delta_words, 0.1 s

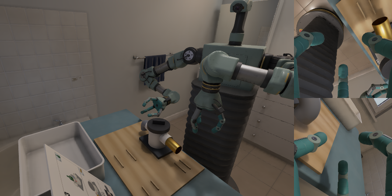R 5 435 811, -76 9 -64, -63 -36 69, 56, tips 0 -36 147, 31 18 147, -31 18 146. L 226 342 521, 0 100 1, -85 1 -53, 66, tips 0 41 147, 35 -20 147, -36 -20 147. Base. Camera 525, 1 40 92, 100 -3 0

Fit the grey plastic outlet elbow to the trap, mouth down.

done
